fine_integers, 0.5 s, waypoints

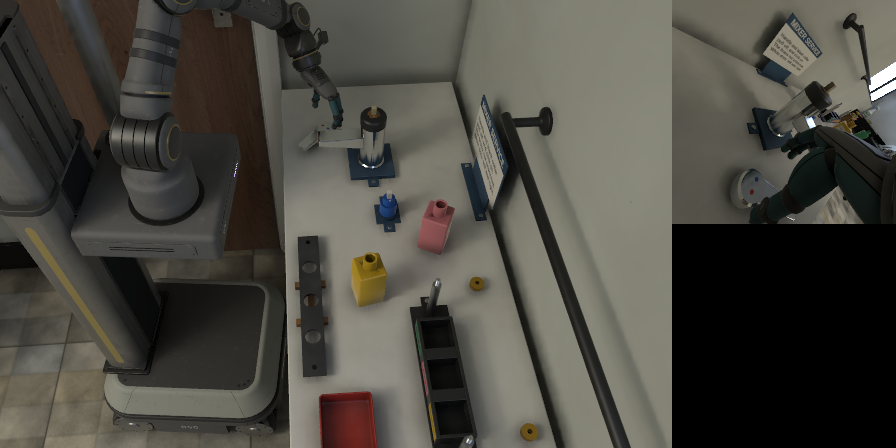R 366 274 71, -1 -4 -100, 64 -77 2, 71, tips 13 -4 105, 18 80 106, 3 80 105. Base. Camera 428 -743 1007, -2 60 -80, 100 4 0
36559,27387,7073,29228,10583,-360,7095,1257,-355,10462,1801,8000,10577,323,7998,10533,0,0,0

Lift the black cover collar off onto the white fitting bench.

42342,22588,18240,30590,6953,6421,7068,1262,-271,10468,1795,8084,10567,328,8107,10522,-9,-12,0
